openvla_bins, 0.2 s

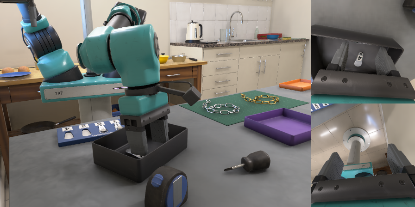R -385 -218 654, 2 96 29, -95 11 -29, 94. L -11 79 497, 13 97 20, -59 24 -77, 58. Camera 1046, -2 -96 -29

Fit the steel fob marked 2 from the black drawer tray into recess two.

128 128 128 128 128 128 255 128 141 132 128 128 128 158
